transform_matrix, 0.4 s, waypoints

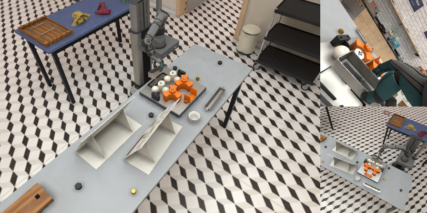R 394 -421 155, 14 -17 -98, 99 0 14, 41, tips 13 10 105, 20 64 105, 6 64 105. Base. Camera 1278 -1524 1334, -41 52 -75, 78 62 1
matrix: 0.028 0.990 0.136 0.394 0.985 -0.004 -0.171 -0.421 -0.168 0.139 -0.976 0.155; gripper: 0.041; thumb: 0.013 0.010 0.105; index: 0.020 0.064 0.105; middle: 0.006 0.064 0.105
base: 0.000 0.000 0.000

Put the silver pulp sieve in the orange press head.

matrix: 0.008 1.000 0.004 0.393 1.000 -0.008 0.000 -0.426 0.000 0.004 -1.000 0.103; gripper: 0.026; thumb: 0.014 0.025 0.103; index: 0.019 0.058 0.105; middle: 0.005 0.055 0.103
